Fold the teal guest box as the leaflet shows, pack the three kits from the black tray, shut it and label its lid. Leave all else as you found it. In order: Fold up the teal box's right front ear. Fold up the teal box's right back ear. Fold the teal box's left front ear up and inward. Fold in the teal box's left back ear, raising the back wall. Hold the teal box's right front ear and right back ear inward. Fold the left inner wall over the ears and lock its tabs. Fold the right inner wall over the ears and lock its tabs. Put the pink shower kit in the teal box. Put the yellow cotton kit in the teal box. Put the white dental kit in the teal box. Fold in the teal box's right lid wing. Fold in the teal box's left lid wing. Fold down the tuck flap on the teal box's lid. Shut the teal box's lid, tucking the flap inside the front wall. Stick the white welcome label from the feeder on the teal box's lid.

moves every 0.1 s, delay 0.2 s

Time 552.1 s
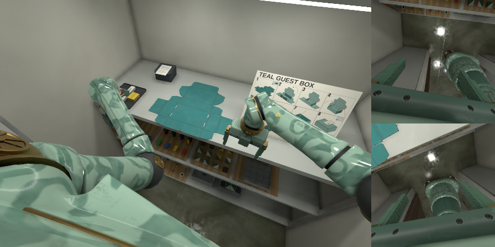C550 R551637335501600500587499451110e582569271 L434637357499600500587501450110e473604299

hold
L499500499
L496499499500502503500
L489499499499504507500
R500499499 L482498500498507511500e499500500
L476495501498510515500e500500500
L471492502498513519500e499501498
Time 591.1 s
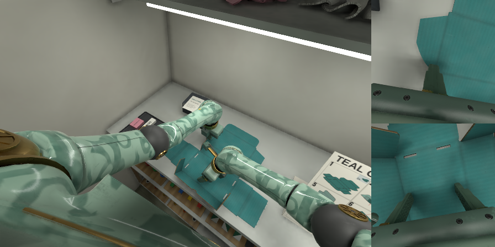C550 R522675329475594522564499577087e570588264 L527669373510599512576500435000e477592315

L493490492502500498500
L491488491504500496500
L489488490506500495500
L487489487507500494500
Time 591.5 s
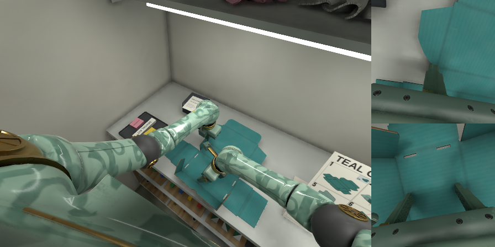C550 R521675329475594522564499577087e569588264 L525665370513598515576500435000e470598311

L486490485507500493500
L485493484507500493500
L484497483507500494500
L483503482506500495500
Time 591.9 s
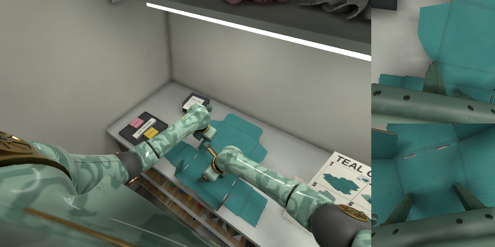C550 R521675329474594522563499578087e570588264 L521658366523593528576500435000e457607303

L483506482504500496500
L484509483502500498500
L486512485
L487515487
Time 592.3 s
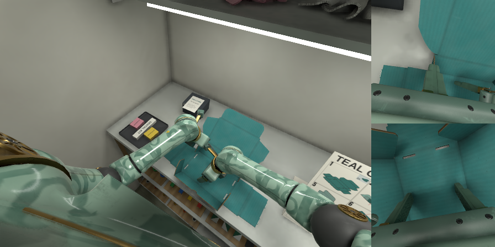C550 R522675329474594522563499577087e570588264 L515656359531587537576500435000e444612293

L489517489
L493516494
hold
hold
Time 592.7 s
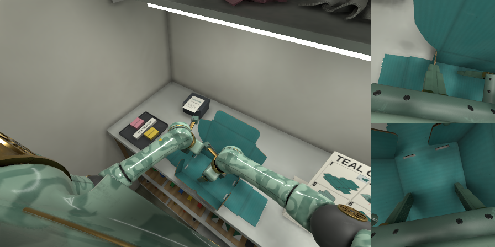C550 R522675330474594522563499577087e570588264 L511658353531587537576500435000e438613288

hold
L501508503
L500507502
L499507500
L498508499
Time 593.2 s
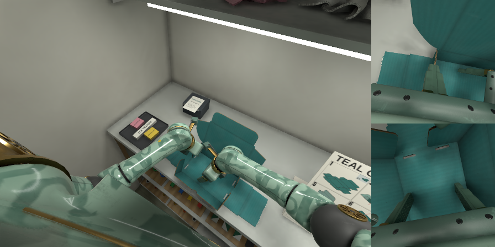C550 R522675329474594522563499577087e570588264 L510658353531588537576500435000e437613288

L498509498
L497509497
L497509498
L497509498
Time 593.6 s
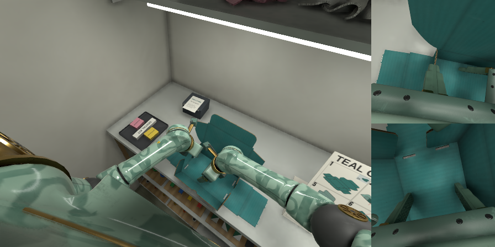C550 R522675329474594522563499578087e570588264 L509659351531588537576500435000e436613286

hold
hold
hold
R504495496498500496494 L501506502
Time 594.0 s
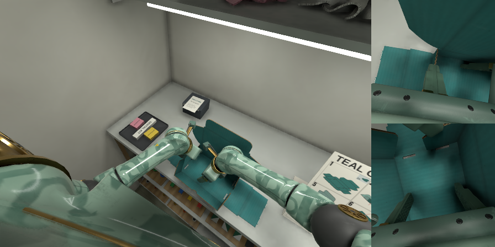C550 R522675329474594522563499578087e570588264 L508661350531588537576501435000e435613285

R508481492496500493487e518485506 L501508502
R515467486496501492500
R523464477496501492493 L499507500
R526465471495500491500
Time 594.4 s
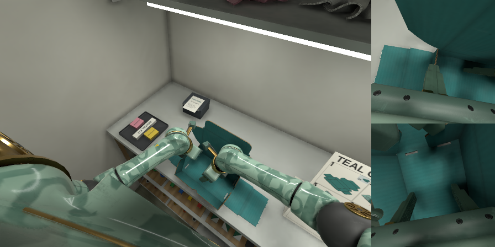C550 R523671327479596519563498577074e573585264 L508661350531588537576500435000e435613284

R524470467495500491497
R517480459495500491500
R510491454495500491500
R506505459495500491500
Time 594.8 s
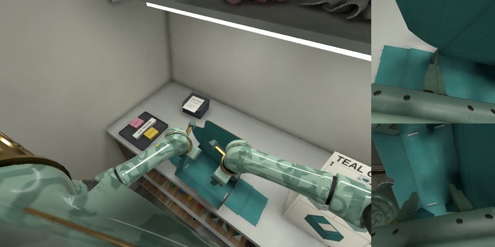C550 R533656316491599515564494577064e589576264 L508661350531587537576500435000e434613284

R506515470495500492500
R507514487496500495500
R508508502
R511504512
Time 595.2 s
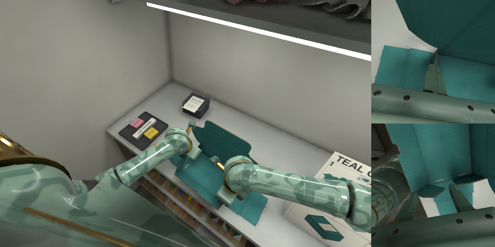C550 R536657300503600509563491577064e593575262 L508661350531587537576500435000e434613284

R513501516
R515504518
R515507517499500501500
R514511515498500501500
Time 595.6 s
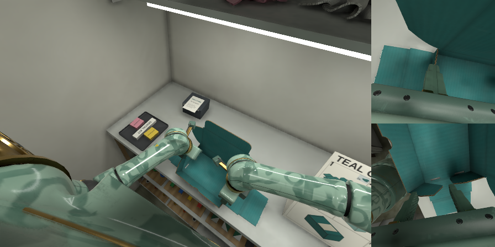C550 R540658303504600507563492577065e593575262 L508661350531587537576500435000e435613285

R512513513498501502500
R507513508498500502500
R504512504498500502500 L499504500
R501510501 L497490500
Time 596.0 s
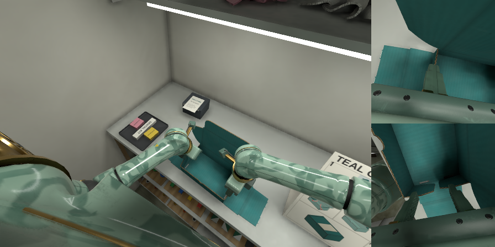C550 R545660309501600503563497577064e593575262 L508661350531587537576500435000e434613285

R500509500 L492476502498500502500
L478479511494500505500e492494515
L462495521489500508500
L452505528487499510500
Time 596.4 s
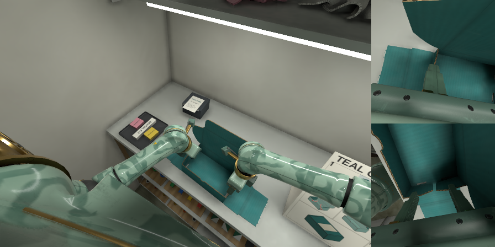C550 R547661310499600501563500578064e592576262 L506656350530588536576501435000e434613285

L450510529487499511500
L455520527487500511500
L462531524487499511500
L472536520488499511500
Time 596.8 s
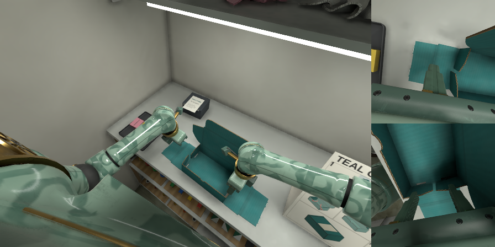C550 R547661310500600501563499577064e592576262 L488656360517596521577500436000e429608295

L482535514489500511500
L491528507493500507500
L498520502
L500511500
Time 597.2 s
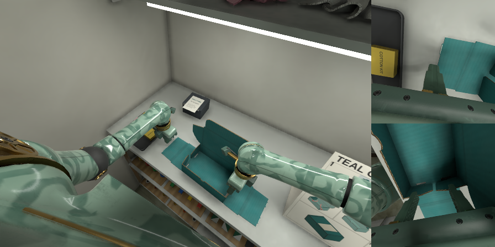C550 R547661310500600501563499577064e592576262 L475670368502600502577500437000e436604306

hold
hold
L506504498
L511503496
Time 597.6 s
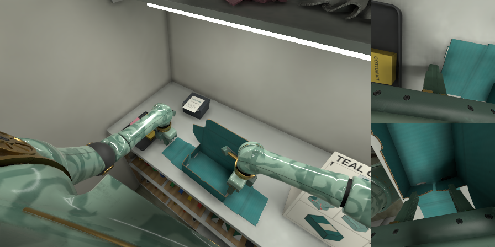C550 R547661311500600501563499577064e592576263 L475675369500600500577500437000e438603308

L512500496
L508497497499500498500
L504493499495499494500
L505490498490499488500
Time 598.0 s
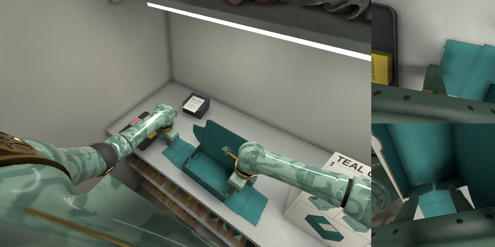C550 R547661310500600501563499577064e592576262 L477675367500600501577501437000e440604308

L506488497488500485500
L507488496488500485500
L509489494488500484500
L512490492489500485500
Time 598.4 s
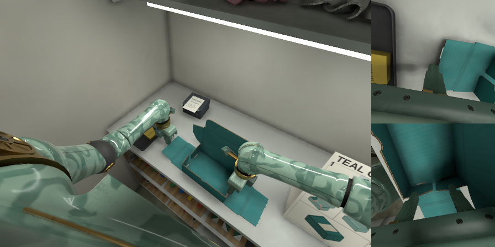C550 R547661310500600501563499577064e592576262 L477671367513599489577483438000e439602309

L515490489493500490500
L519489486497500496500
L522483484501500501500
L524476482503500505518
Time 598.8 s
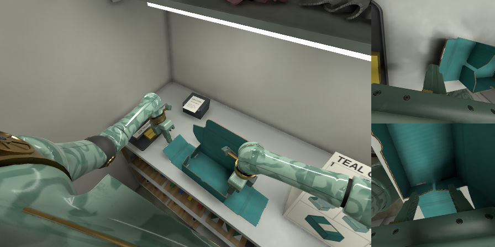C550 R547661310500600501563499577064e592576262 L481666364531592476571461442000e439601311

L524475482507500509500
R501509499500500500500 L522479483511500514534e505507490
L521483484515500518500
L522487484516500518504
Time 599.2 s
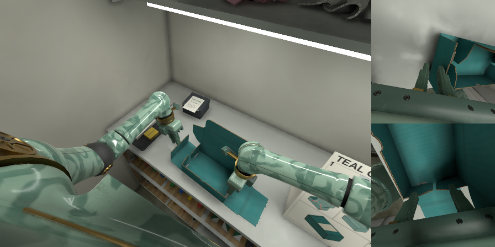C550 R546661310499600500563500578065e592576262 L490657357524595481574469440017e437604307

R501509499 L523494485516500508500
L524500486516500495500
L523507488517500487500
L522512490518500484503
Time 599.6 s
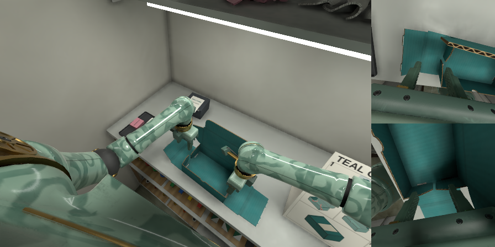C550 R546661310499600501563500578064e592576262 L498652351503600503578500437049e442607303

L519518493520500483500
L516522496520500483496
L511522500518500484500
L505522502515500487496
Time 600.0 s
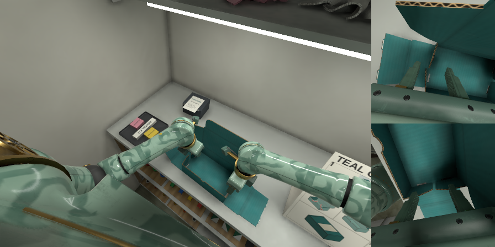C550 R546661311499600501563500578064e592576262 L508657346523593529578501437052e434611292

L500521502510500492500
L497519502504501497495
L496512504
L493509504499500501485
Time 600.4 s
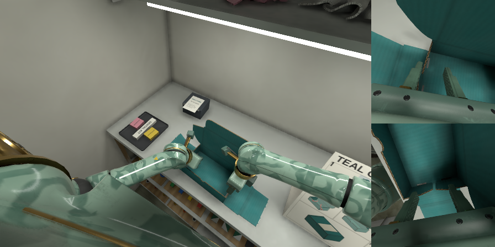C550 R546661311499600501563500578064e592576262 L510666346538579548578500437044e428612284

L492508504
L493506503499499500476
L493505503
L497504500
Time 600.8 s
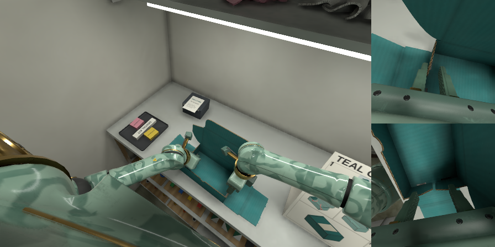C550 R546661311499600502563499578063e592576262 L509668348539578549577501436023e427611285

hold
L497504499
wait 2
L497504499498500501540
L497504499498500501540
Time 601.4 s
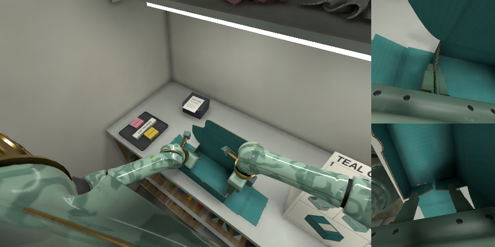C550 R546661311499600501563499578063e592576262 L508667349539578549578501437002e426611285

L497504500499500501540
L499503501499500500500
hold
L500500501
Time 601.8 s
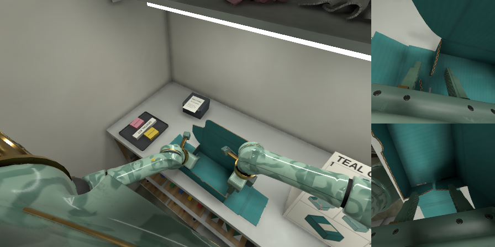C550 R546661311499600501563499578064e592576262 L507668349538578549578501437049e426611285

L499490502495500504500
L497473503486500511500
L491459506479500517500
L480453510476500520500e520488540
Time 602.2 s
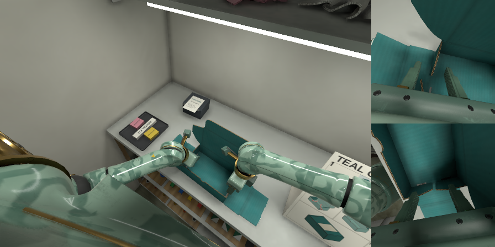C550 R547661311499600501563499578064e592576262 L507666349535583544578500437049e426610287

L470456514475501520500
L466466516476501520500
L473478513481501516500
L487489507
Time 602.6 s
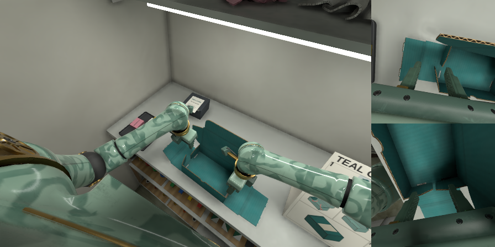C550 R546661311499600501563500578064e592576262 L497648353511599513578500437049e433606302

hold
hold
L500500501
hold
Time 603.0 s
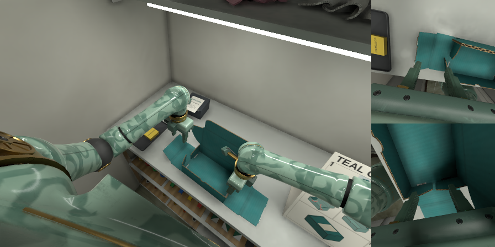C550 R546661311499600501563500578064e592576262 L492644355500600501577500437049e437602310

hold
L501500501
L501500502
hold
hold
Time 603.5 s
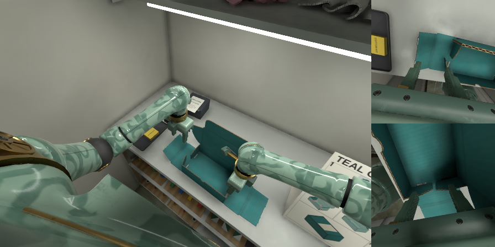C550 R546661310499600501563500578064e592576262 L492643356500600501577500437049e437602310

hold
R502509500 L491509507499500500483
R502509502499499500500 L480519515499499500465
L472526522
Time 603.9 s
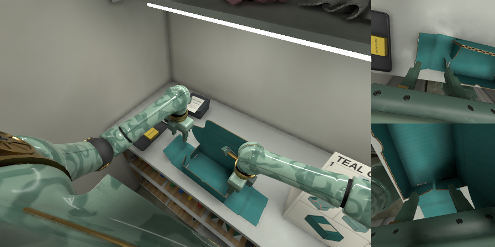C550 R546661311499600501563500578064e592576262 L492644356500600501577500437047e437602310

L471530524501500500486
R502509502500500500500 L474537522
L480542517
L487542512
